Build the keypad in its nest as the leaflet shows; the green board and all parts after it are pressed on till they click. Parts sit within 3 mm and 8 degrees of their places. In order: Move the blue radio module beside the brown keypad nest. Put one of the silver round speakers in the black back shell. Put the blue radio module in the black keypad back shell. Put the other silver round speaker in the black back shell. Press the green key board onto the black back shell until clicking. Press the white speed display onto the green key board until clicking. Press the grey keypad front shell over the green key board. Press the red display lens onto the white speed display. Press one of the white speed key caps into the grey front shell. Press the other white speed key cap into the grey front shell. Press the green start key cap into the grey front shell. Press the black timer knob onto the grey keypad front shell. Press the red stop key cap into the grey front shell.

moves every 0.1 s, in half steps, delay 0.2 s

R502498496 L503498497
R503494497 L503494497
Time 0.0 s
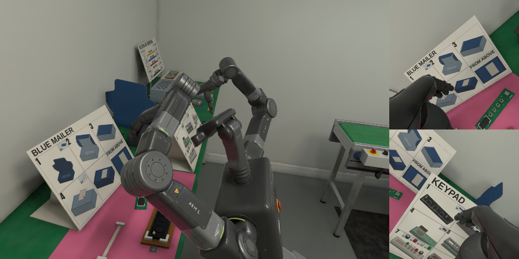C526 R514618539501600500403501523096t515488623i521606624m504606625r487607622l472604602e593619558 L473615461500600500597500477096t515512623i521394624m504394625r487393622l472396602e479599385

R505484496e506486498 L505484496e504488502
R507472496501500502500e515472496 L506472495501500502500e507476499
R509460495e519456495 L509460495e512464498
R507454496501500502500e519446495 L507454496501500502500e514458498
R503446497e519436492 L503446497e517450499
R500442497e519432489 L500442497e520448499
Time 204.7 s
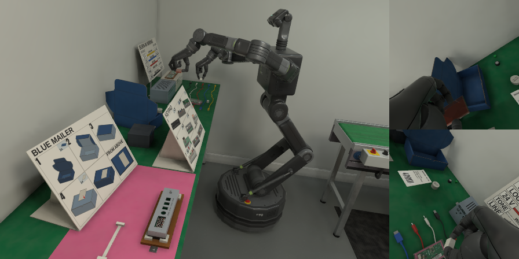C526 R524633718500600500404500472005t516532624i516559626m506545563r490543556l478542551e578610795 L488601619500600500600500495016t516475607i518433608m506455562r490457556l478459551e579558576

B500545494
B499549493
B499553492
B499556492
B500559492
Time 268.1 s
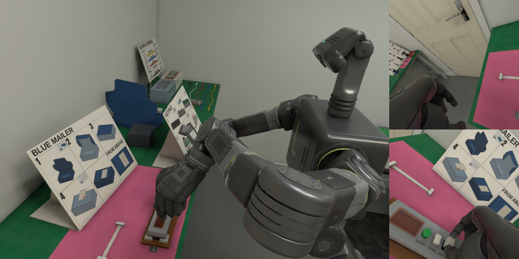C526 R488665445500600500402500519004t516534624i516561625m507545563r490543556l478542551e543629513 L495624383500600500580500560017t515475624i516431625m506456574r490460566l479461559e535563323

R504502502500496500500e498494504
R506508501502494500500t500514495
R506506501502494500500
R504502502
hold
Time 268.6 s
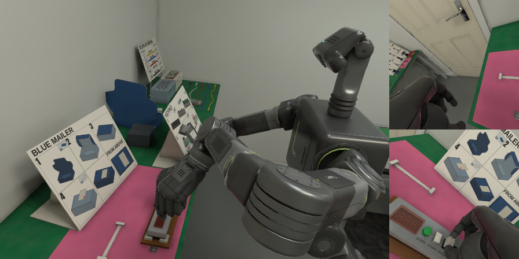C526 R489666445501600501401501516004t516534624i516561625m507545563r490543556l478542551e543629514 L495624383500600500580500560017t515475624i516431625m506456574r490460566l479461559e535563323

hold
R502498500498502500500
R502500500498504500500
R502504502
R502506504
R502506504
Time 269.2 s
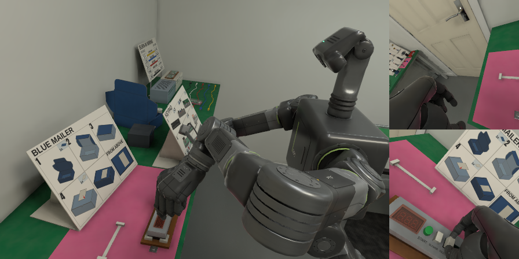C526 R489667445501600500402501517004t516534624i516561625m507545563r490543556l478542551e543629514 L495624383500600500580500560017t515475624i516431625m506456574r490460566l479461559e535563323

R502504502
hold
hold
hold
Rt500507498i501492498
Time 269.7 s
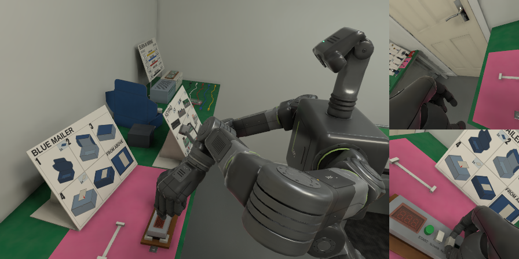C526 R489668445501600500402501518004t516534624i516561625m507545563r490543556l478542551e544630514 L495624383500600500580500560017t515475624i516431625m506456574r490460566l479461559e535563323

Rt500499500i500499500
Ri500501500
Rt500499500i500502500
Rt500499500i500502500
Rt500498500i500503500
Rt500498500
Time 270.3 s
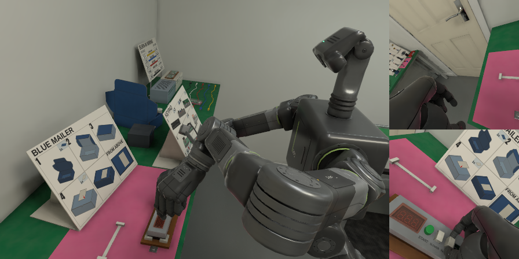C526 R489668445501600500402501517008t515531624i516564625m507545563r490543556l478542551e544630514 L495624383500600500580500560017t515475624i516431625m506456574r490460566l479461559e535563323

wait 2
Ri499502500
R502488502500500504500
R502470502501500510500
R502464502501500510500t500499500m500499503r500499502l500499502
R502476502501500506500t500498500i500499500m500499506r500499504l500499503
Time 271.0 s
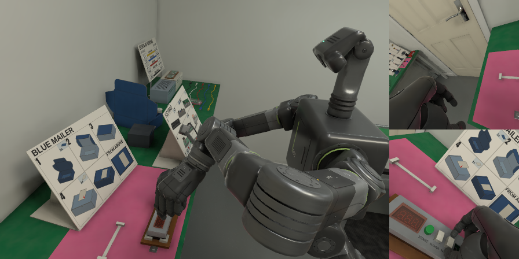C526 R489666445498600501402498517011t515530624i515567625m507545563r490543556l478542551e544629514 L495624383500600500580500560017t515475624i516431625m506456574r490460566l479461559e535563323

Rr500497505l501498506
Rr500499506l500499503
Rm499500502l501498503
Rt500501501i500497500m499500506r500500505l501499504
R502500498t500503501i501495500r500500503l501499504
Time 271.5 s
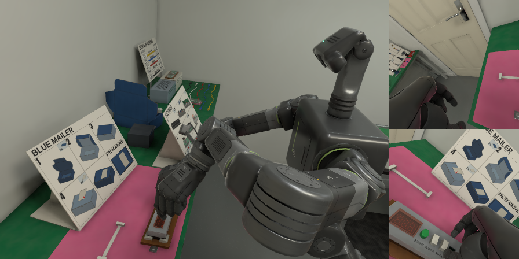C526 R489663445495600501402495517012t515528624i515566625m507544569r490540562l478540556e543629514 L495624383500600500580500560017t515475624i516431625m506456574r490460566l479461559e535563323

R502502498t500504500i501495500m500500504
R502504498t500505500i501494500
Rt500505500i500495500
R504504502t500504500i500495500
R504508502t500505500
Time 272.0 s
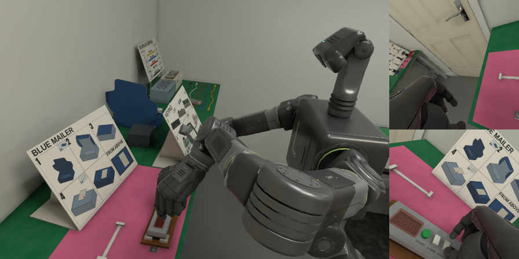C526 R488664444496600501402495517003t515533625i516559626m506544574r490540566l479539560e543629513 L495624383500600500580500560017t515475624i516431625m506456574r490460566l479461559e535563323

R504510502t500505498i501494498l500500499
R502510502t500502500i500499500l500500499
R502510500l500501500
R504514500l500500501
Rt500502499i500497499
